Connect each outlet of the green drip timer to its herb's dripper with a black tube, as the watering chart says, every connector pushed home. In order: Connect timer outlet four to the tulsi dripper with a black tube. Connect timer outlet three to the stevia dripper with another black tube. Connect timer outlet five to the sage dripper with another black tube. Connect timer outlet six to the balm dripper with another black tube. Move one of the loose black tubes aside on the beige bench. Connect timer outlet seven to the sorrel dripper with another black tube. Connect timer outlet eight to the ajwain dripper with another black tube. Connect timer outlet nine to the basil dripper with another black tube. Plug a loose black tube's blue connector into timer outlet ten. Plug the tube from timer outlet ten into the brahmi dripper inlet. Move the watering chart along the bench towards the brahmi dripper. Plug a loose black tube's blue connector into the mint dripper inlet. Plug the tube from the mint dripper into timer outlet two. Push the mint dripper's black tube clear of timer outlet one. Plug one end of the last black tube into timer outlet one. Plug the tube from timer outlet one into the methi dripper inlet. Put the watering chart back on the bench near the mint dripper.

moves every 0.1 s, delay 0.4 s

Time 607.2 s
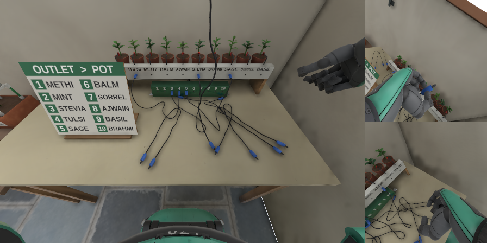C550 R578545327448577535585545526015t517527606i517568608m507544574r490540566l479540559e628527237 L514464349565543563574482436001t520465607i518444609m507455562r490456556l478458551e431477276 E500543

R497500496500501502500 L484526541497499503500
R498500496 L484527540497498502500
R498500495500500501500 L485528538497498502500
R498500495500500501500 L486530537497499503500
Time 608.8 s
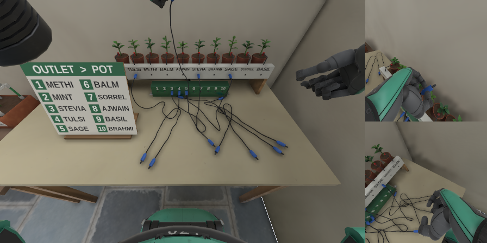C550 R575546322444574537583551523015t517527606i517568608m507544574r490540566l479540559e628527234 L490515409553563557580485442001t520465607i519444609m507455562r490456556l478458551e443504296 E500543

R500499500 L496521508500500503500
L497518506
L499515505500500502500
L498512504
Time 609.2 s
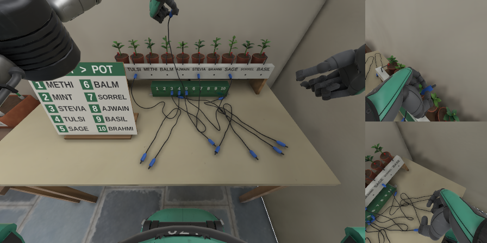C550 R574546322444574537582552523015t517527606i517568608m507544574r490540566l479540559e628527234 L488528415551566556581487442001t520465607i519444609m507455562r490456556l478458551e448511298 E500543

L499510503500500501500
R499499500 L499506502
L499503501
hold
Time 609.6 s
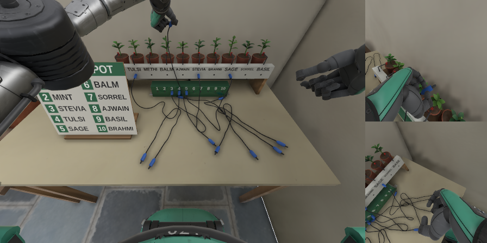C550 R574546322443574537582552523015t517527606i517568608m507544574r490540566l479540559e628527234 L486536418549567556581490442001t520465607i519444609m507455562r490456556l478458551e451515299 E500543

R500500500
hold
hold
hold
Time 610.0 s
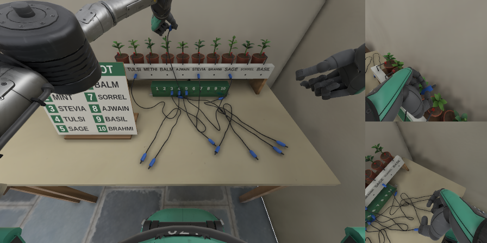C550 R574545322443574537582552523015t517527606i517568608m507544574r490540566l479540559e628527235 L486539420548568556581490442001t520465607i519444609m507455562r490456556l478458551e452517299 E500543

hold
R499500500
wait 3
R495505501497501501500 L501500499
R489512502494503501500 L502500497
R480522503491507502500 L503500496499499501500
R474528504490511503500 L503500495
R473528504490515503500e493495535 L504499495
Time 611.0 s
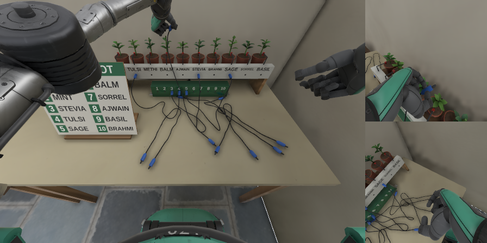C550 R574546322443574537582552523015t517527606i517568608m507544574r490540566l479540559e628527235 L486539420548568556581490442001t520465607i519444609m507455562r490456556l478458551e453517299 E500543

R475525504491517502500e490494534 L502499496499499500500
R477520503492517502500 L502499497t500478486i505522482
R480518502493518501500 L502499497
R483515501494519501500 L502500498
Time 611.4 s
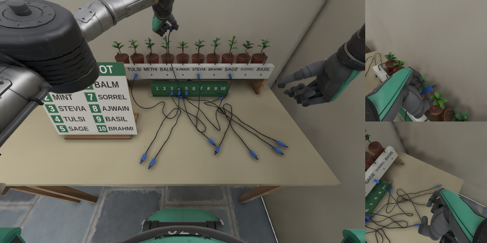C550 R566554323445576534582556509015t517527606i517568608m507544574r490540566l479540559e627526244 L487539418547569555582491443001t520465607i519444609m507455562r490456556l478458551e451516299 E500543

R483514501495519501500 L501499499500499500500
R485513501496518500500 L500499499
R486511502496518500500
R486510502496519500500 L500499499500499501500
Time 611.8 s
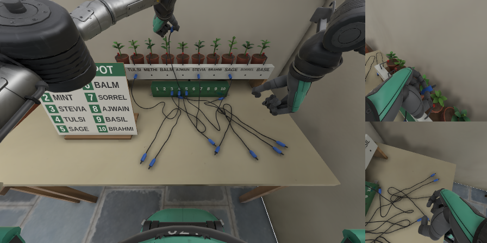C550 R557564325452579539580557482015t517527606i517568608m507544574r490540566l479540559e622525258 L488539417546569555582490444001t519465607i519444609m507455562r490456556l478458551e450516299 E500543

R487510501497519500500
R488510501497519499500
R489509501496519499500 L500500499
R488508501496519499500e486498517 L500500499499499500500
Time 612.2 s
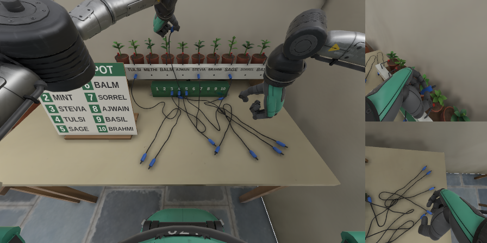C550 R551569326464581545572556458015t517527606i517568608m507544574r490540566l479540559e617525268 L488539417546569556583490444001t518465607i519444609m507455562r490456556l478458551e450515299 E500543

R488508501497519499500 L499499499
R489508501497519499500
R490508502496518499500 L499499500
R490508502496518499500 L499500500500499500500
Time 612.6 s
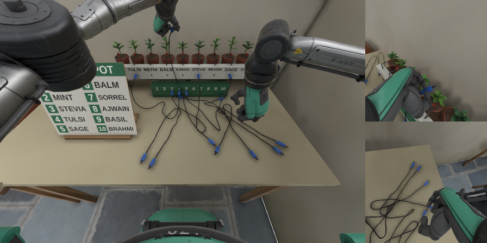C550 R546574327478584550557552437015t517527606i517568608m507544574r490540566l479540559e610526276 L488539416545570556583491445001t518465607i519444609m507455562r490456556l478458551e451515299 E500543

R491508502497519499500
R491508501496519499500
R491508501496518499500 L499499500
R491508501496518499500 L499499500500499501500
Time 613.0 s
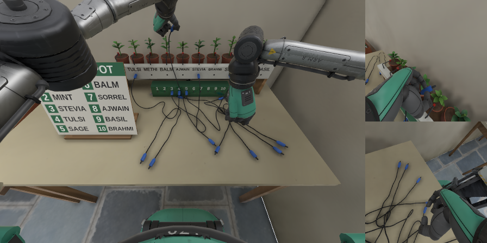C550 R542577327494586550539548421015t517527606i517568608m507544574r490540566l479540559e604525283 L488539416544570556584490446001t518465607i519444609m507455562r490456556l478458551e452515299 E500543

R492508502496519499500 L499499500
R492508502495519499500
R492508502495518498500
R492509502495518498500 L499500501
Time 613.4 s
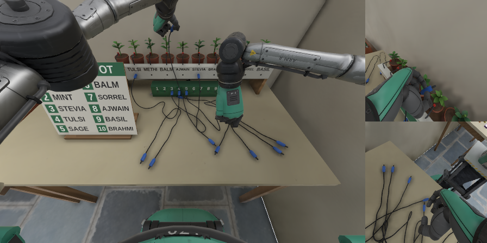C550 R539581328509589545516543411015t517527606i517568608m507544574r490540566l479540559e598527288 L488539416544570556584490447001t518465607i519444609m507455562r490456556l478458551e452515299 E500543

R492509502495518499500
R492510502494518499500 L499499500500499500500
R493510502494518499500
R493511502494518499500 L499499500
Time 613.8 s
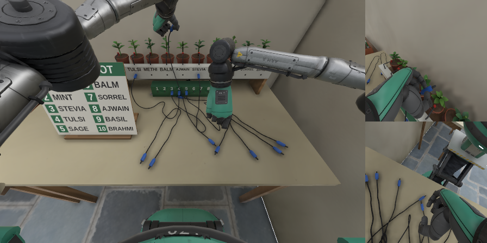C550 R536584328522591535492537407015t517527606i517568608m507544574r490540566l479540559e593529291 L488539416543571557585491448001t518465607i519444609m507455562r490456556l478458551e453515299 E500543

R493512502493517500500 L499500501
R493513503492517500500
R494513503492517500500 L500500500500499500500
R494515503492517499500 L499499500
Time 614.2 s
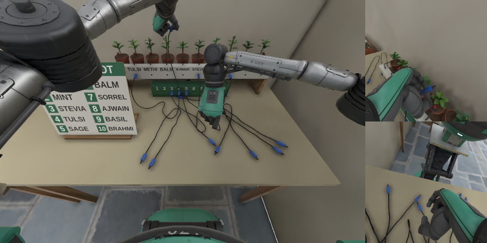C550 R533589328532593520469530410015t517527606i517568608m507544574r490540566l479540559e588532294 L487539417542571557585491448001t518465607i519444609m507455562r490456556l478458551e454516299 E500543

R494516503491517499500 L499499500
R493518503490516500500 L499500501
R493521503489515500500 L499500501501500500500
R494523503488514500500
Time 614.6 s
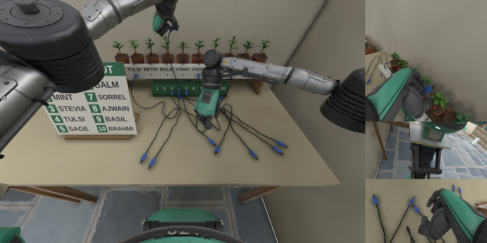C550 R531594329536593501447521418015t517527606i517568608m507544574r490540566l479540559e584536295 L487539417542571557585491449001t518465607i519444609m507455562r490456556l478458551e455516299 E500543

R494524504488512501500
R496520503491508501500 L500500500
R497514501494505500500
R499507500497502500500
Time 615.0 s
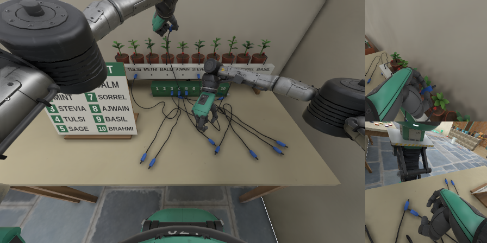C550 R528602329534591478429510431015t517527606i517568608m507544574r490540566l479540559e578542297 L487539417542570558586491449001t518465607i519444609m507455562r490456556l478458551e455516299 E500543

hold
hold
hold
R506506493
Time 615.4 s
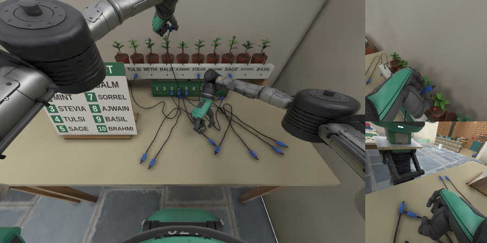C550 R526610329530587461420501440015t517527606i517568608m507544574r490540566l479540559e570548297 L486539418541570558586491449001t518465607i519444609m507455562r490456556l478458551e455516299 E500543

R512513485500499500500
R516517480500498500500
R514516482500498500500
R509515489
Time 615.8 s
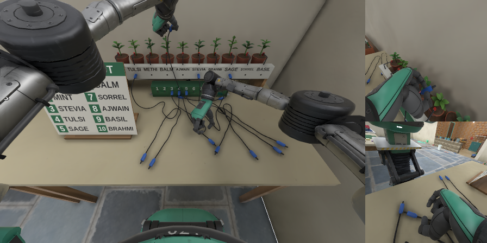C550 R526611329530587460420500440015t517527606i517568608m507544574r490540566l479540559e570549298 L486539418542570558586491449001t518465607i519444609m507455562r490456556l478458551e455516299 E500543

R503514496
R500511499
R499507500
hold
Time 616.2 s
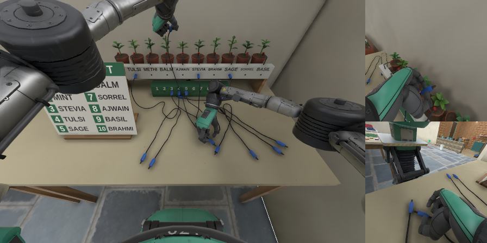C550 R532618322531587461421500438015t517527606i517568608m507544574r490540566l479540559e578551295 L486539418542570558586491449001t518465607i519444609m507455562r490456556l478458551e455516299 E500543

hold
hold
R500501500
R500502500
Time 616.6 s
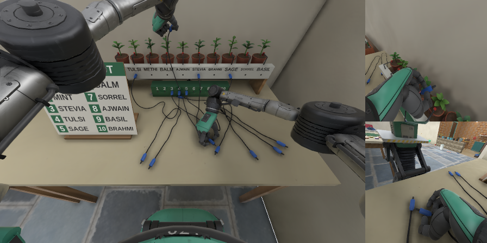C550 R532622321531587461421500438015t517527606i517568608m507544574r490540566l479540559e578553294 L486539418541570558586491449001t518465607i519444609m507455562r490456556l478458551e455516299 E500543

hold
hold
Rt500502500i500497500 Lt502479488i505521483
Rt500505500i500495500 Lt502482490i505520485
Lt501483491i504518486
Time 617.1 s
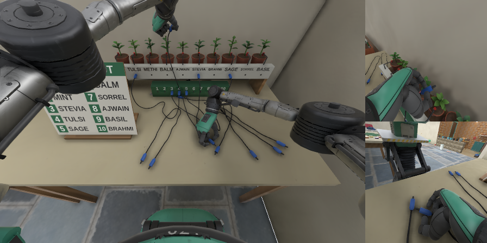C550 R532623321531587461421500438015t517527606i517568608m507544574r490540566l479540559e578554294 L486539418541570558586491449001t518465607i519444609m507455562r490456556l478458551e455516299 E500543

Ri501495500 Lt501484492i504517487
Ri501495500 Lt501485493i504516488
Rt500501500i501495500 Lt501486493i504516489
Rt500502500i500495500
Rt500503500i500495500 Lt501487493i504515489
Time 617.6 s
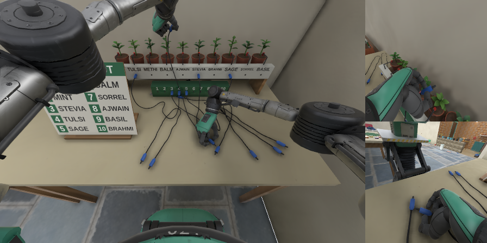C550 R532623321531587461421500438009t517530606i518564608m507544574r490540566l479540559e578554294 L486539418542570558586491449001t518466607i518444609m507455562r490456556l478458551e455516299 E500543

Rt500501500i500498499
Rt501507497i502493496m500500498r500500498l500500498 Lt501487494i503515490
Rt501512494i502488493m500500497r500500497 Li503514490
Rt501509496i502491495m500500497l501500497
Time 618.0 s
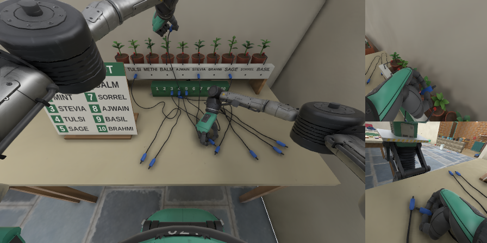C550 R532623321531587461421500438005t518532606i518559608m507544574r490540566l479540559e578554294 L486539418541570558586491449002t518466607i518444609m507455562r490456556l478458551e455516299 E500543

Rt500505498i501494498m500500497r500500497
Rm500500497r500500497l501501498
Ri501494497m500500497l500500498
Rt500506497m500500497r500500497l500500498
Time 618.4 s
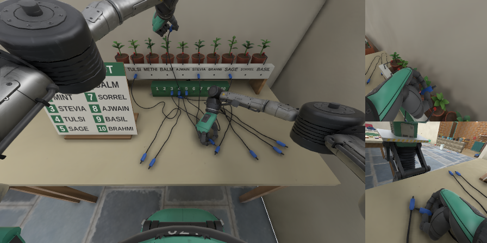C550 R532623321531587461421500438002t518533606i518557608m507544572r490540564l478540558e578554294 L486539418541570558586491449002t518466607i519444608m507455562r490456556l478458551e455516299 E500543

Rt500505498m500500497l500500498
Rm500500497r500501497l500501498
Rm500500497l500501498
Rt501506497r500501498l500501498
